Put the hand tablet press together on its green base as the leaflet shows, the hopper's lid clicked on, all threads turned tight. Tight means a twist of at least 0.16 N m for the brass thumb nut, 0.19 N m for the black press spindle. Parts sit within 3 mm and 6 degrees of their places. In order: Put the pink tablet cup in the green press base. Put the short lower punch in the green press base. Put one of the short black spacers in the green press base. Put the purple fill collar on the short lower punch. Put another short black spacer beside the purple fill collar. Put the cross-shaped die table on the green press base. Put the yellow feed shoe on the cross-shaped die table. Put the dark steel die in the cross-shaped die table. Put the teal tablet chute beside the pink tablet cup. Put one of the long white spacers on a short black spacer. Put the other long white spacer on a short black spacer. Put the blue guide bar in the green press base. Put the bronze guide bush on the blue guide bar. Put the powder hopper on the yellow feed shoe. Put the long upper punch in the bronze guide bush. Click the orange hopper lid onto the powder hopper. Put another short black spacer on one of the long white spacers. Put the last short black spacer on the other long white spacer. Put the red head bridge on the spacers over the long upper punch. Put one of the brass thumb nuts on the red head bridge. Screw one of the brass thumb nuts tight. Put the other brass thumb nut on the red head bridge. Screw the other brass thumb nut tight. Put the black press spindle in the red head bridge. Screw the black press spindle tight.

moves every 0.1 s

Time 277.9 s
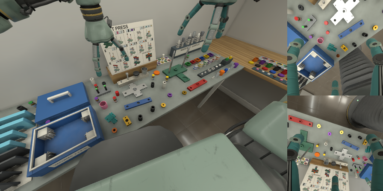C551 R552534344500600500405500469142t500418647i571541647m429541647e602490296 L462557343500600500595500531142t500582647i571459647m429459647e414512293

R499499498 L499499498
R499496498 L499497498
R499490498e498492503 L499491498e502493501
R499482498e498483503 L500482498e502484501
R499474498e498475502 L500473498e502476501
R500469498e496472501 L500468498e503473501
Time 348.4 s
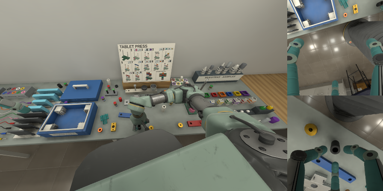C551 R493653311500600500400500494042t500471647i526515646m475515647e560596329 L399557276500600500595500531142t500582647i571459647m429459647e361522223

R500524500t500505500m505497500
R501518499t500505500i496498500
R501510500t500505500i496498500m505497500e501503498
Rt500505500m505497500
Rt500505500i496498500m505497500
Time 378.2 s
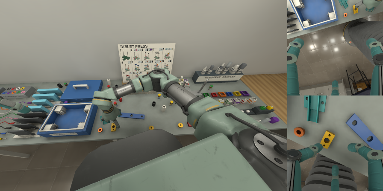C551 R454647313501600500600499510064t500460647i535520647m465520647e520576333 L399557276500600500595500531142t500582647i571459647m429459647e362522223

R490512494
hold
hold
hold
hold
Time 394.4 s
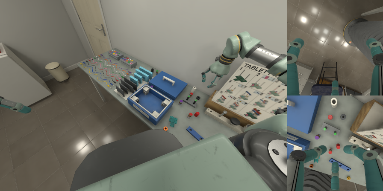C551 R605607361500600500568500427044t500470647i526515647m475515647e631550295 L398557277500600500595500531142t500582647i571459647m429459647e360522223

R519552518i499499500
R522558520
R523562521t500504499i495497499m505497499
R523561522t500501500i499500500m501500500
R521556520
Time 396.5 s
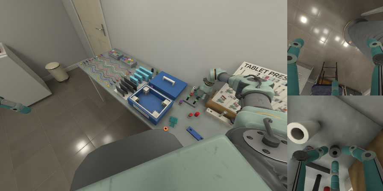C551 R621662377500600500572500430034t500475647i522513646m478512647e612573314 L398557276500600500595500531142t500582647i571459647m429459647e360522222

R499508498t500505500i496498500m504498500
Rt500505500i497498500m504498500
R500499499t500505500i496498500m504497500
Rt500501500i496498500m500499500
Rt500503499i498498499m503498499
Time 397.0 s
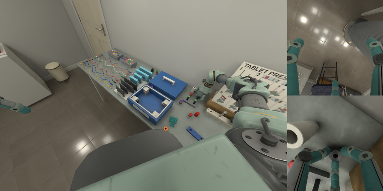C551 R622665377501600500572500430026t500480647i518511647m481511647e611574315 L398557276500600500595500531142t500582647i571459647m429459647e360522222

R499499498t500507497i493495496m509495496
Rt500509496i491494495m512494494
Rm510495495
R500497499t500507497
R500489499
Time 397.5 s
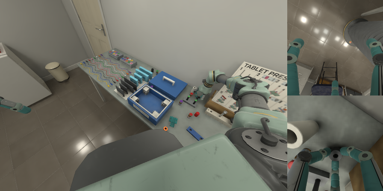C551 R621665377501600500572500430024t500481646i518510646m483510646e611574314 L398557276500600500595500531142t500582647i571459647m429459647e360522222

R499478498
R494464494
R489453490
R478445482t500508496i489494495m510494495
R468442477t500509496i488494494m512493494
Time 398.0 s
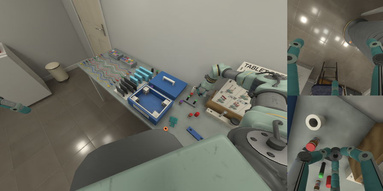C551 R618649374501600500572500430024t500481646i518510646m483510646e620564308 L398557276500600500595500531142t500582647i571459647m429459647e360522222

R458444473t500510495i487493493m513492493
R453448472
R452456474
R456464477t500510496m513493494
R465474482
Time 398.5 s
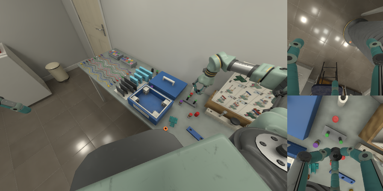C551 R597627363501600501572500430023t500481646i518511646m483510646e627555300 L398557277500600500595500531142t500582647i571459647m429459647e360522223

R476482487
R487490493
hold
hold
hold
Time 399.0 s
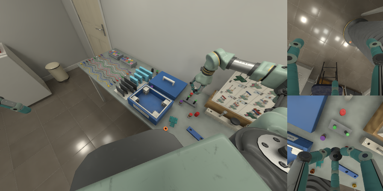C551 R591622360501600500572500430023t500481646i518511646m483510646e628554300 L398557277500600500595500531142t500582647i571459647m429459647e360522223

hold
hold
B500500496
B499499486
B497497470
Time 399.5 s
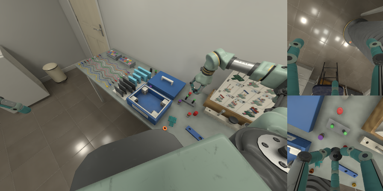C551 R591622360501600500572499430023t500481646i518511646m483510646e627554301 L398557276500600500595500531142t500582647i571459647m429459647e361522221

B495495455
B494494442
B493494434
B493493429
Rm514494494 B493493429
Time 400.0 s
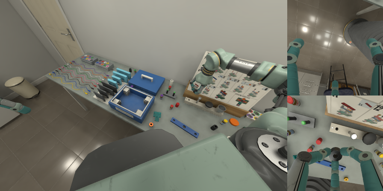C551 R591622360500600500572500430023t500481646i518511646m483510646e625554303 L398557276500600500595500531142t500582647i571459647m429459647e360522219

B493494432
B494495438
B495495448
B496496462
B498498478
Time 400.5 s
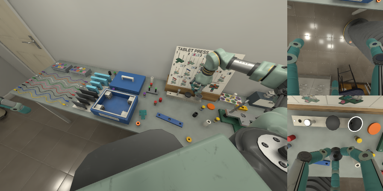C551 R591622360500600500572500430023t500482646i518511646m484510646e626554301 L398557277500600500595500531142t500582647i571459647m429459647e360522222

B499499490
B499498488
B499496474
B499495458
B498493445
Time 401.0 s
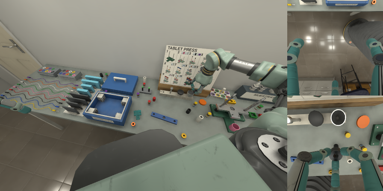C551 R591622360501600500572499430023t500482646i518511646m484510646e627554303 L399557277500600500595500531142t500582647i571459647m429459647e361522220

B497491436
B496490430
B496491428
B496491431
B497492437
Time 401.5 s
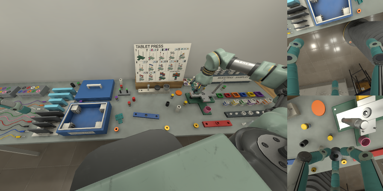C551 R591623359500600500572500430023t500482646i518511646m484510646e625554302 L398557276500600500595500531142t500582647i571459647m429459647e359522219

B498493447
B498495459
B499497474
hold
hold
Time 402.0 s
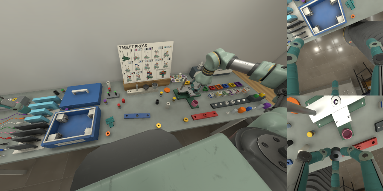C551 R591623360500600500572500430023t500482646i518511646m484510646e627554300 L398557276500600500595500531142t500582647i571459647m429459647e360522223

R499498499i486493494m513492493 B500500500
R504502503
R510507509500499500500
R516514519500497500500
R520519528500495500500
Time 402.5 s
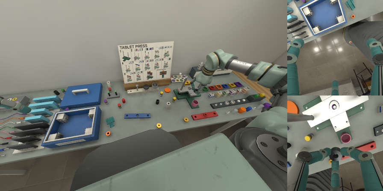C551 R595626365500600500573499432023t500482646i518511646m483510646e626555302 L398557277500600500595500531142t500582647i571459647m429459647e360522223

R520523539500493500500
R517525545501492500500
R511522546501492500500
R505518541501493500500
R500511531
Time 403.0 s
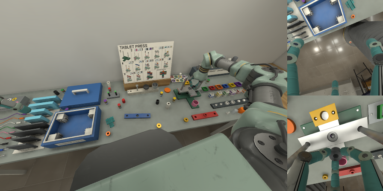C551 R601637385500600499581500441023t500482646i518511646m483510646e614561315 L398557276500600500595500531142t500582647i571459647m429459647e360522222

R499506521501497499500
R499501510
R499499503
hold
hold
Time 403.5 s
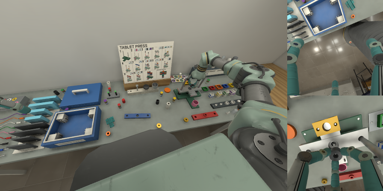C551 R601639389500600500582500442023t500482646i518511646m483510646e608563320 L398557276500600500595500531142t500582647i571459647m429459647e360522222

hold
R498504500
R496510502
R496514502
R496513501
R498509500
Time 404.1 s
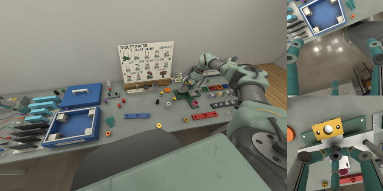C551 R600644390501600500582499442023t500482646i518511646m483510646e606566322 L398557276500600500595500531142t500582647i571459647m429459647e360522222

R499506500
R500505499
R500504498i486492493m514494493
hold
hold
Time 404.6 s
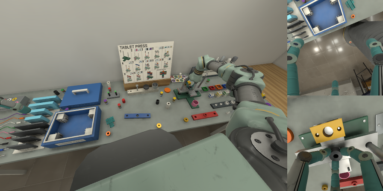C551 R600646391501600500582500442023t500482646i518511646m483510646e605567323 L398557276500600500595500531142t500582647i571459647m429459647e361522223

hold
Rt500507497i490494495m510495495
Rt500502499i496498498m504498498
R500501498t500499500i501500500m499500500
R500499498
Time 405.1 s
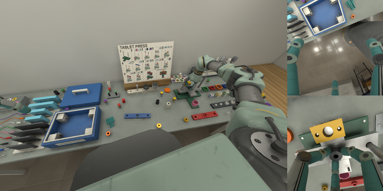C551 R600647390501600500582500442026t500481646i519512646m482511647e605567323 L398557276500600500595500531142t500582647i571459647m429459647e361522223

R500491495500501500500t500498500i502501500m499501500
R500482490500504500500t500499500i501500500
R501478475500510500500t500494500i504503500m496503500
R500479458500515500500t500496500i503501500m497501500
R496481442500522500500t500491500i506503500m493503500
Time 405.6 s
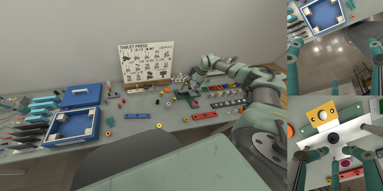C551 R600639380501600500573500431035t500475646i523513646m479513647e614563315 L398557276500600500595500531142t500582647i571459647m429459647e361522222

R490483433500528500500t500497500i501500500m497501500
R481486429500534501500t500494501i504502501m495503500
R472489429500538501500t500497501
R461492433499541501500t500496500i504502500m496502500
R452494437499542500500t500499500i502501500m498501500
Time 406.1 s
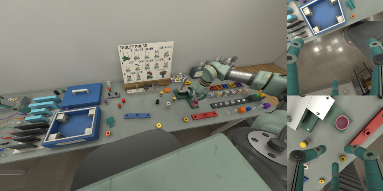C551 R588634349501600501523501403048t500468647i527516647m473516647e630557296 L398557277500600500595500531142t500582647i571459647m429459647e360522223

R445497445499543500500t500498500i502501500m498501500
R441499452499543501500t500499500
R436501460500543501500t500497500i502501500m498501500
R432503465500543501500t500499500i501501500m499500500e471521538
R428505471500542500500t500498500i502501500m498501500
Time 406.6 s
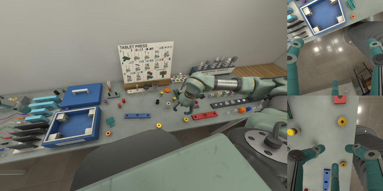C551 R559635329501600501456501410052t500466647i529517647m471517647e625562303 L398557277500600500595500531142t500582647i571459647m429459647e360522223

R426505477500540500500m499500500
R424506482500537500500t500498500i502501500m498501500
R424507486500534501500i501501500m499501500
R423508490500528501500t500498500i502501500m498501500
R423508493500520501500i501501500
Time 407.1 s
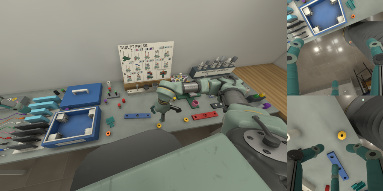C551 R523639322501600500416501446057t500463647i532518647m468518647e596579325 L398557276500600500595500531142t500582647i571459647m429459647e361522223

R423508496500511500500
R424509498500505500500e419510524
R424509500e421502519
R424509502500500501500e422495514
R424510503e424500505
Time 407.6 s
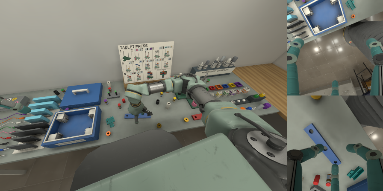C551 R487644322501600500412501452058t500463647i532519647m468518647e559584335 L399557276500600500595500531142t500582647i571459647m429459647e361522222

R425510504e426501498
R425510504e426498493
R426510504e426495488
R430509502
R437508499
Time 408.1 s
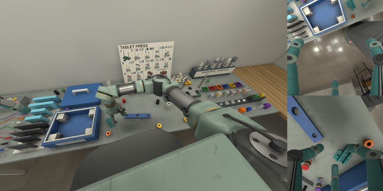C551 R452649324501600499413501451058t500463647i532519647m468518647e524583332 L399557276500600500595500531142t500582647i571459647m429459647e361522223

R451506497
R465504495
R481502496
hold
hold
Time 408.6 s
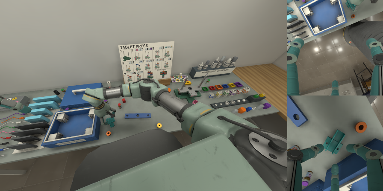C551 R439651322501600500413500451058t500463647i532519647m468518647e509583325 L399557276500600500595500531142t500582647i571459647m429459647e362522223

hold
hold
hold
hold
hold
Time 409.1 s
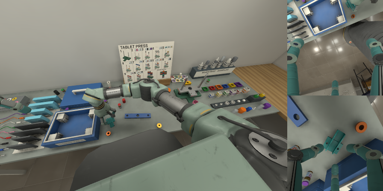C551 R439651322500600500413500451058t500463647i532519647m468518647e509583325 L399557276500600500595500531142t500582647i571459647m429459647e362522223

R503499500
hold
hold
hold
hold
R500506499
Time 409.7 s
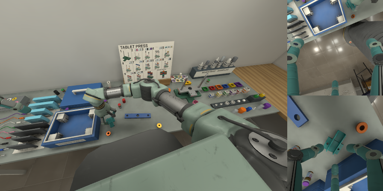C551 R439651323500600500413500451058t500463647i532519647m468518647e509583325 L399557276500600500595500531142t500582647i571459647m429459647e362522223

R499514499
R498524498
R497527499t500505500i496498500m504498500
R498525499t500506500i495497500m505497500
R500519499t500506500m505497500
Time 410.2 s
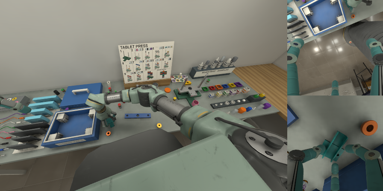C551 R438662322501600500413500451050t500468647i528517647m471516647e507589321 L399557276500600500595500531142t500582647i571459647m429459647e362522223

R501510499t500506500i495497500m505497500
Rt500505500i495497500m505497500
R502500499t500504499i496497499m504498499
Rt500506497i493496497m507496497
Rt500508497i492495496m510495496
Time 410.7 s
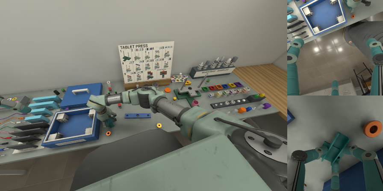C551 R438664322500600500413500451037t500473646i522514646m478514646e507591320 L399557276500600500595500531142t500582647i571459647m429459647e361522223

Rt500506498m507495497
Rt500507498
Ri496495498m503495498
Rt500509497i495494498m505494498
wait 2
R501489499t500508497i497494498m503493498
R503479500
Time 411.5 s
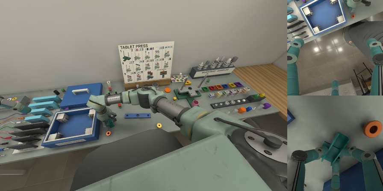C551 R438664322501600500413500451033t500473646i519513645m481513645e507590320 L399557276500600500595500531142t500582647i571459647m429459647e362522223

R509470502t500507498i499494499m501494499
R519466505500501500500i499495499m501495499
R534464509500502500500
R548463514500503500500i500495499m501495499
R558464518500503500500t500507498m500495500
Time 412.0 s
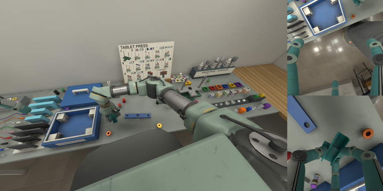C551 R449649326500600500412500453034t500472646i520512645m480512645e519582330 L399557276500600500595500531142t500582647i571459647m429459647e362522223

R563466519500503500500i501496500
R565468519500503500500t500506498i497498499m503498499
R565468519499503500500
R565469519499503499500t500505498i498498499m502498498
R566471519500504499500t500505499i499498500m501498499
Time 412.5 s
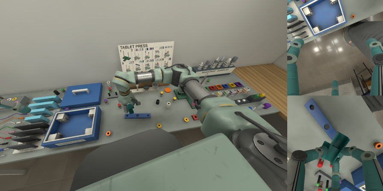C551 R478634335500600500409500458034t500473646i520513645m481513645e549572339 L399557276500600500595500531142t500582647i571459647m429459647e361522222

R566472520500504499500t500504499
R567473520500504500500t500505498i499497499m501497499
R567474520500504500500t500505499
R568476519499504500500t500504499i499498499m500498500
R568476520500504499500e558477483
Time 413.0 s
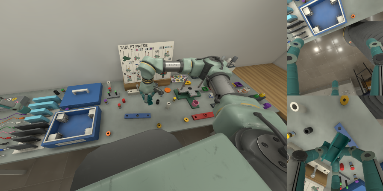C551 R509622345500600500407500464034t500472647i520513645m480513645e579563337 L399557276500600500595500531142t500582647i571459647m429459647e361522222

R568478520500504499500e556478479
R568479521500504500500i500498500e554479475
R569482521500504500500
R570484521500504500500m500498500
R570486520500504499500t500503499i500499500
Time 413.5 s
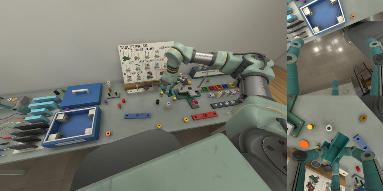C551 R541613355500600500405500470035t500473647i520513646m480513646e605554324 L398557276500600500595500531142t500582647i571459647m429459647e361522222

R570488520500504499500i501499500m499499500
R569491521500504499500
R570496521500504500500
R570502521500504500500
R569510520500503500500
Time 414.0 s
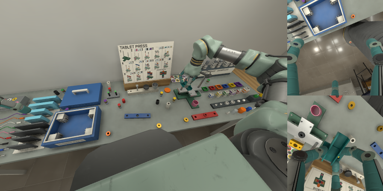C551 R574610365499600500403499476035t500473647i521514646m479514646e619551311 L398557276500600500595500531142t500582647i571459647m429459647e361522223

R565519519500503499500m500498500
R557530517501503499500
R547540514501503499500
R533546509
R521546505501502499500
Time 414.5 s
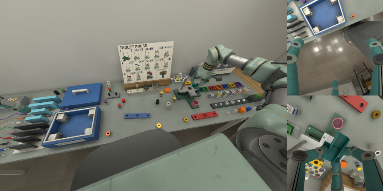C551 R599626373500600499402500481035t500472647i521514646m480514646e622556307 L398557277500600500595500531142t500582647i571459647m429459647e360522223

R510538502
R503527500
R500514499
Rm499499500
R500499499500501500500t500502499
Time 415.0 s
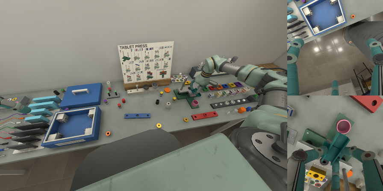C551 R602638374500600500402500482035t500473647i521514646m480514646e621560308 L398557276500600500595500531142t500582647i571459647m429459647e360522222

hold
hold
R498503498501500500500t500504499i499498499m501498499
R498508498501501500500t500505499i498497499m502497499
R498510498t500506499m503497499
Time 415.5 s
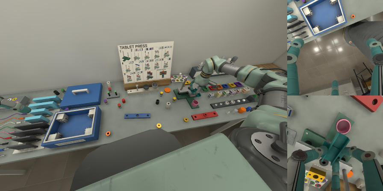C551 R602640374500600501401500483035t500473647i520514645m480513645e621561308 L398557276500600500595500531142t500582647i571459647m429459647e360522222

R499508499i498497499
R499506499t500505498m502498499
R500506498t500504499i500498500m500498500
R499506498t500503499i501499500m499498500
R500506499t500502499m498498500
